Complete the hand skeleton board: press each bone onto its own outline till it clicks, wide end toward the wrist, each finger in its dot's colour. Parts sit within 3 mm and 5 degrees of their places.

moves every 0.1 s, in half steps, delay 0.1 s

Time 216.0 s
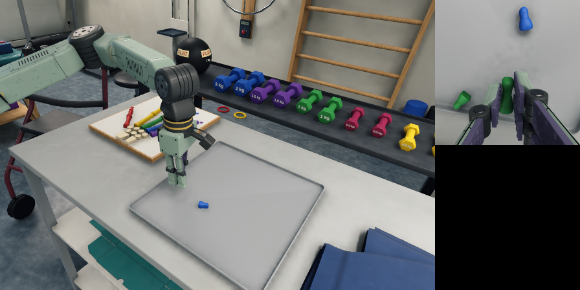C533 R482614385500600500461500408013e417555448

hold
hold
hold
R497492514500492500500
R496484532500484500500
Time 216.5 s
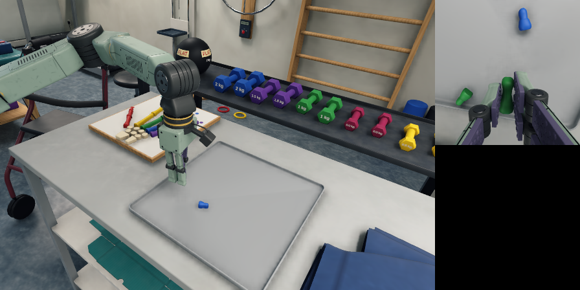C533 R481612385500600500461500408013e417554447

R493482557500474500500
R492484575500466500500
R491488594500462500500
R489490604500462500500
R488492613501460502500
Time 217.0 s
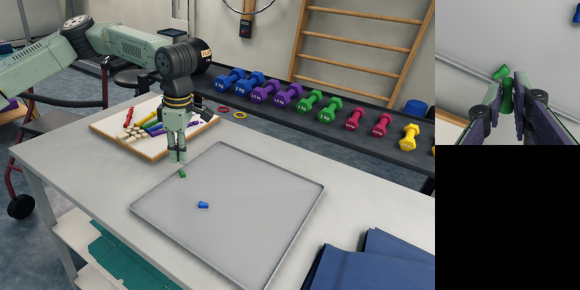C533 R479608403500600500487500401013e408551456

R487492611501462502500e453514554
R487496611503462501500e456518551
R487498611502462499500
R487500611502462499500
R487498611500462500500
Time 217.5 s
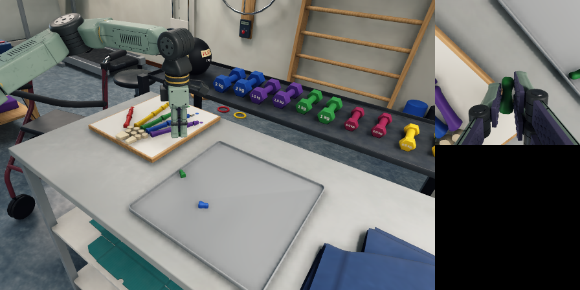C533 R476607432500600500522500402013e395553469

R487500611500462500500
R488502613500462500500
R488504613500462500500
R489506609501462502500
R487508611503462501500
